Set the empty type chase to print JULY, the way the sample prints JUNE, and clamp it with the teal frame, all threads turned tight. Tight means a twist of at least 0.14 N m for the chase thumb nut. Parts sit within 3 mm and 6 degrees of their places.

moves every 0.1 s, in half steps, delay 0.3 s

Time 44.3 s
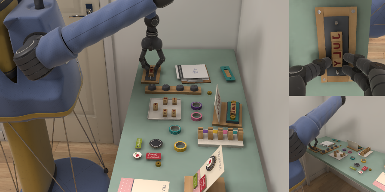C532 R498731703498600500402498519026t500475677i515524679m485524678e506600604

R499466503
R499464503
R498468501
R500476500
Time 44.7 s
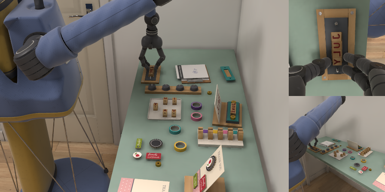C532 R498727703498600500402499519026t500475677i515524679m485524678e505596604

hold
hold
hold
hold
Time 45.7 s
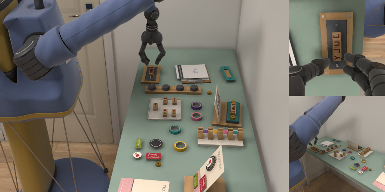C532 R498722703498600500402498519046t500465680i515533681m485533681e504593603

Rt500481495i500523495m500523495
Rt500490497
Rt500495498i500506498
Rt500504499i500497499m500496499
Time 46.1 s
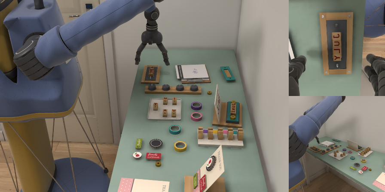C532 R498722703498600500402498519146t500413679i515582681m485581680e504593603

R506498500t500513500i500488500m500488500
R520498498500498500500m500489500
R542498495t500511499i500489499m500489499
R562498491499496498500t500508499i500490499m500489499
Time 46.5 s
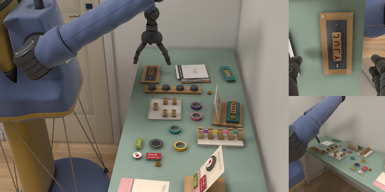C532 R499722703498600500402498519152t500410677i515587679m485587678e504593603

R578498488499494498500t500506500i500490500m500489500e501500489
R582498488500494500500t500506500i500488500m500488500e501500491
R586498487500494500500t500506500i500488500m500487500
R588498487501494497500t500507500i500489500m500488500
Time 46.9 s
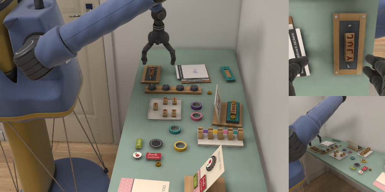C532 R512722701499600499401499516122t500426677i515571678m485570678e504594600

R586500487501494497500t500508500i500488500m500488500
R586498487499494498500t500509500i500488500m500488500
R587498489499494498500t500509500i500488498m500488495e500504513
R587498489501494496500t500509500i500488492m500488490
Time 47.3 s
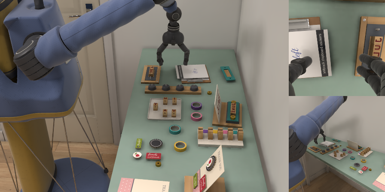C532 R528722699498600500401498512104t500432677i515559678m485557678e505594599

R587498489501494496500t500509500i500488487m500487483
R586498487499494498500t500509500i500489485m500495493
R588498487499494498500t500510496i500496492m500496492
R589498488501494497500t500512490i500498494
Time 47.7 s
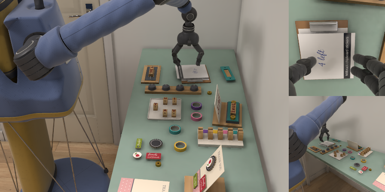C532 R549722695499600500400499507073t500444677i515541671m485539668e505596601

R586498487501494497500t500512486e503518530
R586500487499494498500t500510488i500499499m500500499
R587502489499494496500t500507499i500496499m500497499
R585508490501494496500t500497504i500499500m500500499e513544536
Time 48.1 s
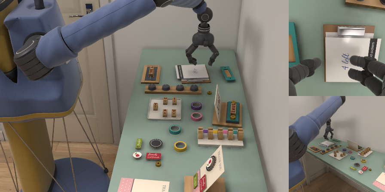C532 R569723692499600500400499502053t500459668i515535661m485535661e506600606

R574514489501494497500t500499500e519558527
R560520491t500500493i500502500m500501500e521566525
R536524495499498498500e518560517
R515520500499498496500i500501500e513542508
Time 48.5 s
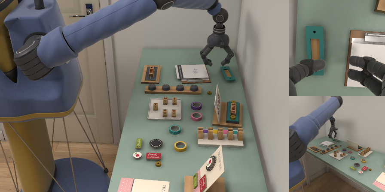C532 R585724689499600500400499498049t500462666i515533660m485533660e507604612

R501510502
hold
hold
R508500504500500500500
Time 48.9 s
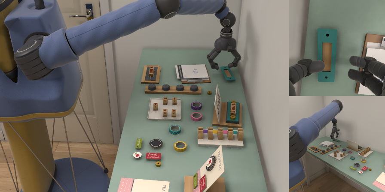C532 R592729688500600500400500496048t500464659i515535660m485534660e511615615

R519504508
R525510511
R523514512
R516516510
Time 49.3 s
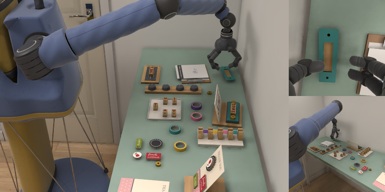C532 R593729689500600501400500496048t500464659i515535660m485534660e511615616

R510518505
R508520499
R507526496
R507524496
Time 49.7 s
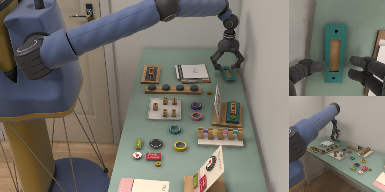C532 R597732691502600501400502496046t500466659i515535660m485534660e511621621

R504518494t500497500
R504510494499500509500t500496500
hold
Rt500495500
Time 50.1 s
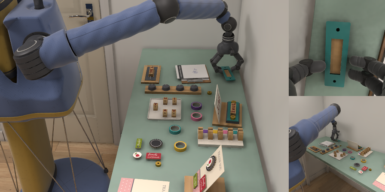C532 R598736692504600501400505496046t500466659i515535660m485534660e511622621

hold
Rt500495500
R500504494498500501500t500495500
R499502496499500492500
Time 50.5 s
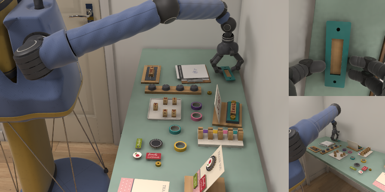C532 R598736692505600501400505495046t500466659i515535660m485534660e512622620

R497502497499500492500t500495500
R496500499501500496500t500497500
R494500502
R492500501t500502500
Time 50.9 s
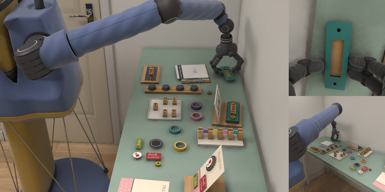C532 R598737692511599500401511495050t500462659i515535660m485534660e512620616

R491500499500500506500t500503500
R493496498498498513500t500504500e500528525
R494494500499496517500
R492496502499494515500e500538540
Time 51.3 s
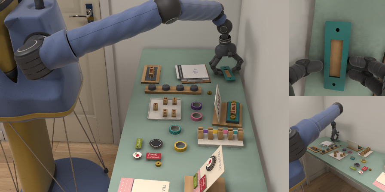C532 R597738691511599501401511495050t500462659i515535660m485534660e512620615

R494496500499496509500
hold
hold
hold
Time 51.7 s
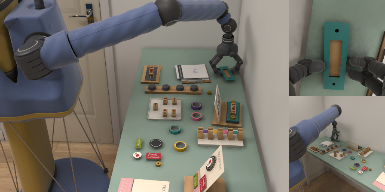C532 R596737691501600500400501492048t500464659i515535660m485534660e512624619

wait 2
Rt500504500i500495500m500495500
hold
Ri500495500
Rt500503500i500495500m500499500
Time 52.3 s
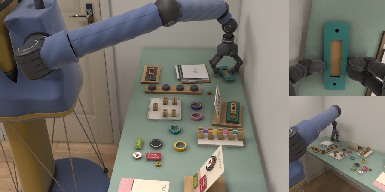C532 R596737691500600500400500492047t500465659i515534660m485534660e512625620

Rt500501500i500499500
Rt500503499i500499499m500499500
Rt500504498i500498498m500498499
hold
R498496501i500498499m500497499
R498488501t500504499
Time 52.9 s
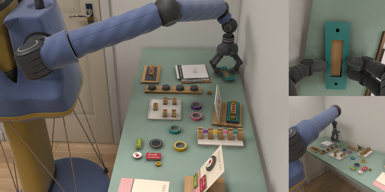C532 R596737691500600500400500492040t500467659i515530660m485531660e512625621

R498482501i500497500
R498476501t500504499
R498476501
R497480499
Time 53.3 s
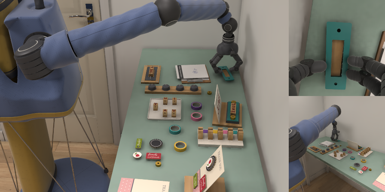C532 R596735691500600500400500492040t500468659i515530660m485530660e512624621

R497478499
R497468499
R484464501500502500500
R459468505
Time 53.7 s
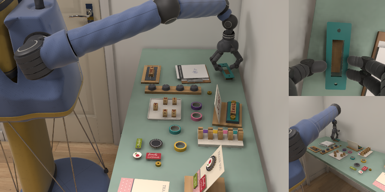C532 R596731691500600500400500492040t500468659i515530660m485530660e511622620

R435476506500504500500
R417484503
R405492505501506502500
R401494506499506503500
